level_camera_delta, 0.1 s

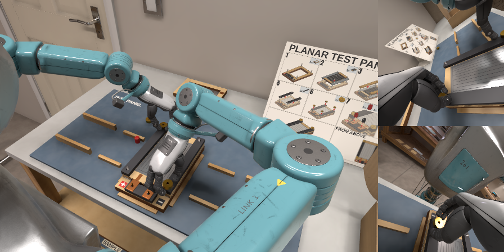R -51 546 394, 0 100 0, -73 0 -69, 32, tips 15 24 124, 24 70 125, 6 70 125. L -78 547 609, -1 100 1, -100 -1 -7, 10, tips 22 -35 123, 24 -58 125, 6 -63 125. Base. Camera 614, 0 67 74, 100 0 0

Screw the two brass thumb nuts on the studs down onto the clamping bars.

R500500501500501500501t500500500i500500500m500500500 L500500505499521500490t494490497i499503499m500507498 B500500500
